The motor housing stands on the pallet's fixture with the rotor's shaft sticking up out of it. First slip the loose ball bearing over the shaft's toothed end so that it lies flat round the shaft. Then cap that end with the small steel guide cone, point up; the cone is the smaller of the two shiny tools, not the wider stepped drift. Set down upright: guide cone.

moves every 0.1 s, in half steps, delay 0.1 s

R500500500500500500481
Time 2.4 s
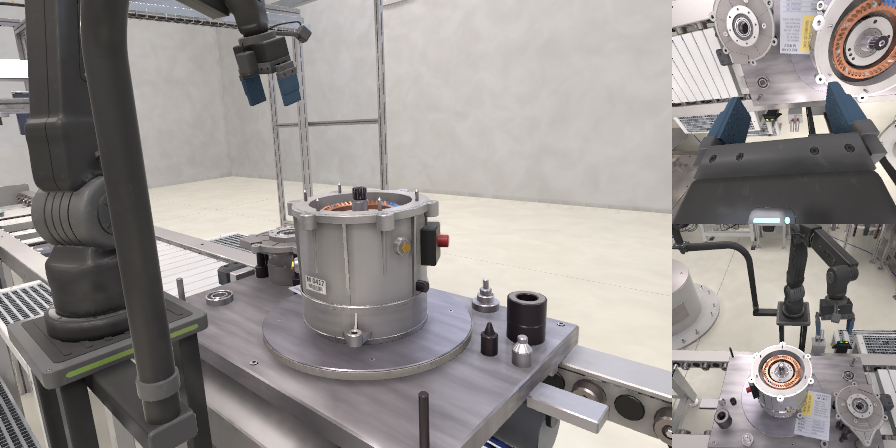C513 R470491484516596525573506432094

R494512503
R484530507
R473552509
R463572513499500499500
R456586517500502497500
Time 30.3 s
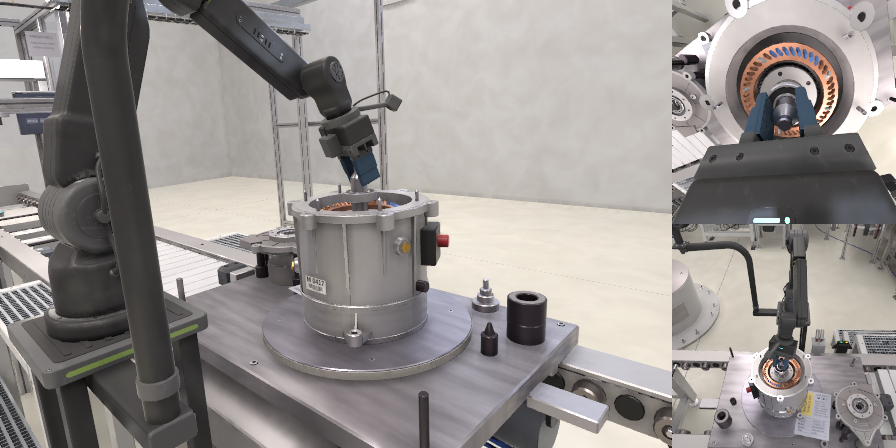C513 R511529459532593517547500412032

hold
hold
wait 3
R500480500
R499460499
R496438498
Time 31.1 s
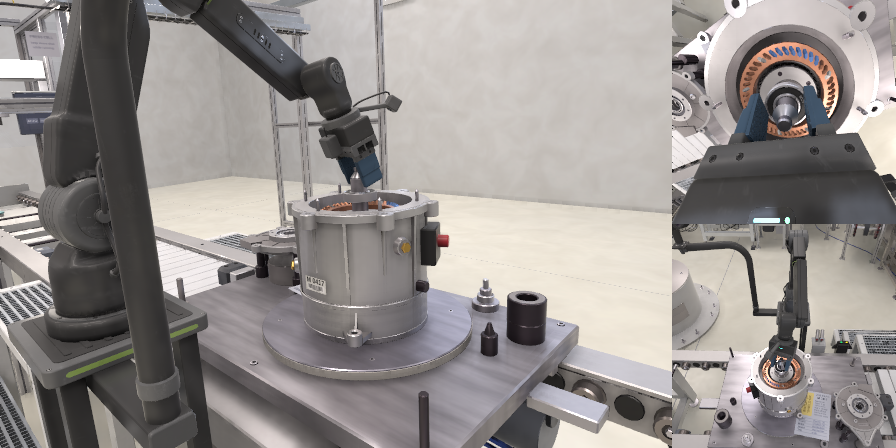C513 R511528459532593517547500412046

R493428496
R487428493
R483440491
R483458491
R487474493
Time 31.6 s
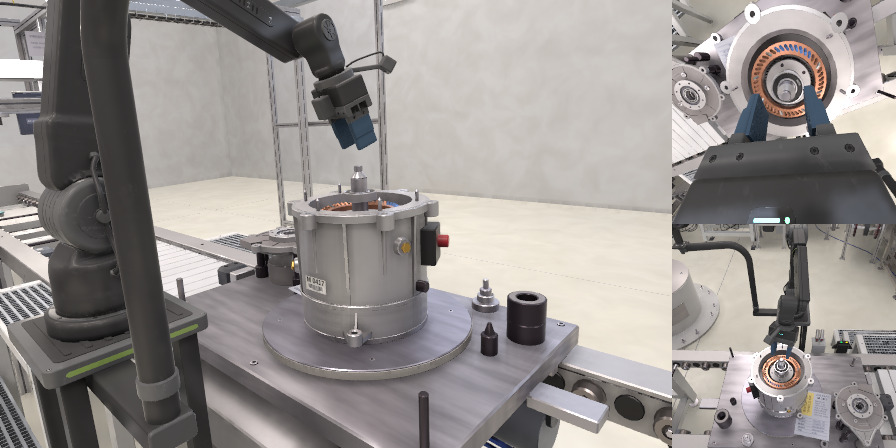C513 R508510458532593517547500412046

R493488496
hold
hold
hold
hold
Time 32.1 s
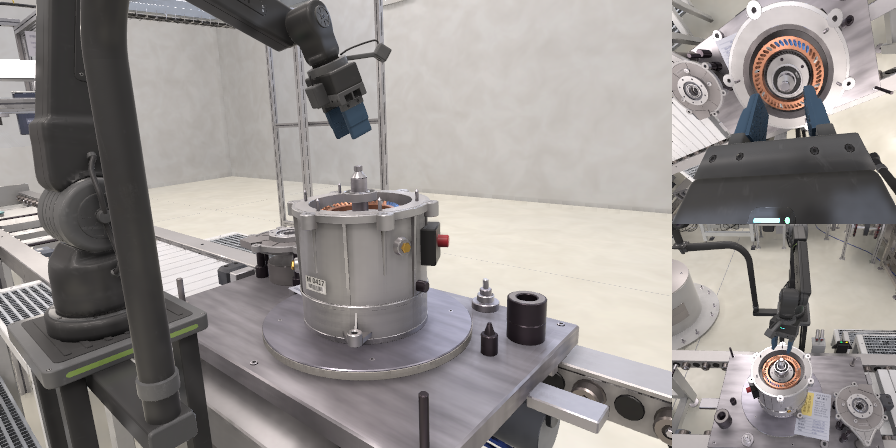C513 R507508457532593517547500412046

hold
hold
hold
hold
hold
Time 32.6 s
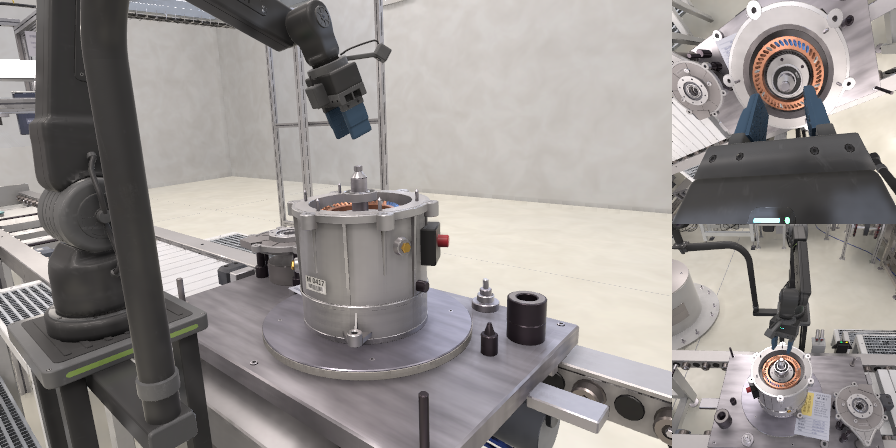C513 R507508457532593517547500412046

done
